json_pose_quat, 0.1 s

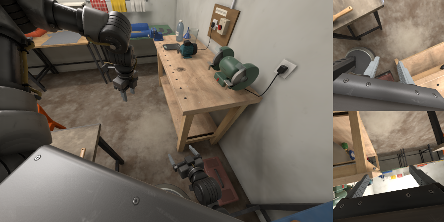R 346 19 870, 67 57 -47, -65 76 0, 110. L 470 336 1072, 2 17 -98, 99 -13 -1, 50. Base. Head 18 50. Camera 124 24 1455, 61 20 -77, 31 -95 0
{"right": {"position": [0.346, 0.019, 0.870], "rotation": [0.483, -0.295, 0.805, 0.179], "gripper": 0.110}, "left": {"position": [0.470, 0.336, 1.072], "rotation": [0.060, -0.749, -0.657, -0.064], "gripper": 0.050}, "base": [0.000, 0.000, 0.000], "head": [0.313, 0.873]}

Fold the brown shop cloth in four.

{"left": {"position": [0.469, 0.336, 1.072], "rotation": [0.059, -0.749, -0.657, -0.065]}, "base": [0.041, -0.001, -0.050]}
